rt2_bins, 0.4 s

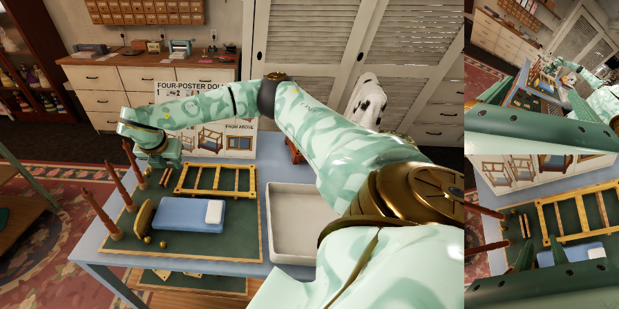R 559 -261 141, 26 -31 -92, -78 -62 -1, 32. L 353 405 368, 49 -86 -14, -78 -51 36, 110. Base. Head -48 40. Camera 131 -63 542, 51 -57 -64, -74 -67 0

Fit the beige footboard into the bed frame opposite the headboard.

0 114 199 121 126 126 126 180 128 128 128 128 128 128 0 128 128 128 128 128
